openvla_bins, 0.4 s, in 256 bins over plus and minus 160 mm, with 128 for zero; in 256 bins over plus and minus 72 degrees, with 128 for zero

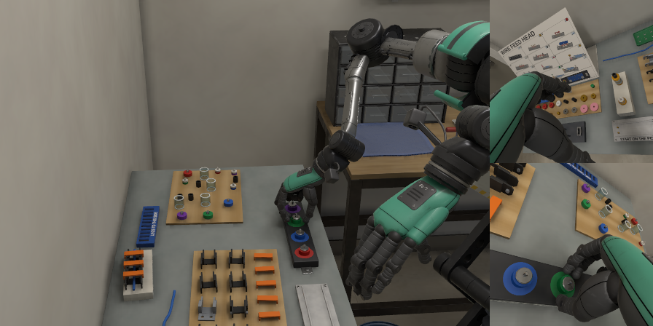R 124 129 1456, 0 89 46, -97 -12 23, 30, tips 15 24 125, 23 68 125, 6 69 125, -10 40 66, -21 39 60. L 197 142 815, 0 88 47, 90 -21 39, 96, tips 15 12 123, 21 -106 124, 4 -106 125, -13 -107 122, -28 -104 102. Base. Camera 827, 0 -89 -47

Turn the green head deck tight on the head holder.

128 129 128 129 67 96 80 128 128 128 128 128 128 128 128 128 128 128 128 128 128 128 128 128 128 128 128 128 255 128 128 128 128 128 128 128 128 128 128 128 128 128 128 128 128 128 128
